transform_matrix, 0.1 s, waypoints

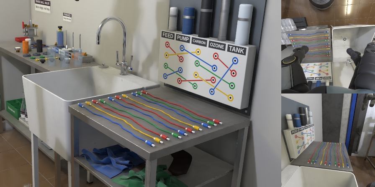R 581 247 1358, 5 1 -100, -14 99 1, 126, tips 0 -77 176, 30 121 160, 0 73 178, -30 121 160. Base. Camera 209 -1335 1436, 40 87 -30, 91 -40 5
matrix: -0.989 -0.143 0.047 0.581 -0.142 0.990 0.012 0.247 -0.048 0.005 -0.999 1.358; gripper: 0.126; thumb: 0.000 -0.077 0.176; index: 0.030 0.121 0.160; middle: 0.000 0.073 0.178; ring: -0.030 0.121 0.160
base: 0.000 0.000 0.000

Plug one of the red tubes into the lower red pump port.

matrix: -0.974 -0.212 0.081 0.605 -0.211 0.977 0.020 0.181 -0.083 0.003 -0.997 1.265; gripper: 0.101; thumb: 0.000 -0.066 0.176; index: 0.030 0.125 0.157; middle: 0.000 0.056 0.178; ring: -0.030 0.125 0.157
